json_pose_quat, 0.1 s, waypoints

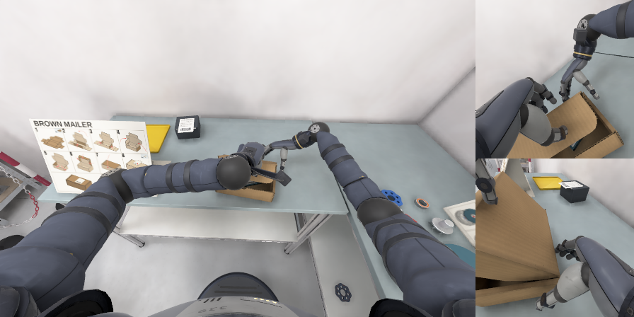R 574 -128 916, -40 30 -87, 61 79 0, 91, tips 15 -6 125, 21 100 125, 4 100 125, -13 101 121, -28 100 104. L 477 -59 1033, 27 -17 -95, -92 25 -30, 29, tips 15 -17 124, 15 -78 125, 6 -43 74, -10 -40 66, -21 -39 60. Base. Head 1 49. Camera 128 2 1467, 65 2 -76, 2 -100 0
{"right": {"position": [0.574, -0.128, 0.916], "rotation": [0.245, -0.312, -0.914, -0.082], "gripper": 0.091, "thumb": [0.015, -0.006, 0.125], "index": [0.021, 0.100, 0.125], "middle": [0.004, 0.100, 0.125], "ring": [-0.013, 0.101, 0.121], "little": [-0.028, 0.100, 0.104]}, "left": {"position": [0.477, -0.059, 1.033], "rotation": [0.057, -0.593, 0.789, -0.149], "gripper": 0.029, "thumb": [0.015, -0.017, 0.124], "index": [0.015, -0.078, 0.125], "middle": [0.006, -0.043, 0.074], "ring": [-0.010, -0.040, 0.066], "little": [-0.021, -0.039, 0.060]}, "base": [0.000, 0.000, 0.000], "head": [0.024, 0.857]}

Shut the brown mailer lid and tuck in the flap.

{"right": {"rotation": [0.246, -0.310, -0.915, -0.082], "gripper": 0.092, "thumb": [0.015, -0.007, 0.124], "little": [-0.028, 0.101, 0.105]}, "left": {"position": [0.481, -0.060, 1.027], "rotation": [0.055, -0.594, 0.789, -0.145], "gripper": 0.031, "thumb": [0.015, -0.015, 0.124], "index": [0.014, -0.078, 0.125], "middle": [0.006, -0.044, 0.074], "ring": [-0.010, -0.040, 0.067]}, "head": [0.014, 0.857]}
